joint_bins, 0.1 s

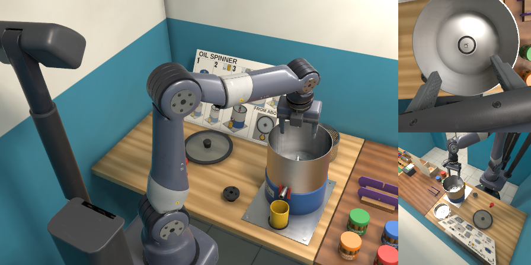R joints 34 16 81 10 73 -46, 447 -215 294, 23 4 -97, 17 -99 0, 76. Torso joints 474. Base. Camera -459 -487 1065, 64 43 -63, 51 -86 -7

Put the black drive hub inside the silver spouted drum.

118 120 136 121 129 149 176 128 128 128 128
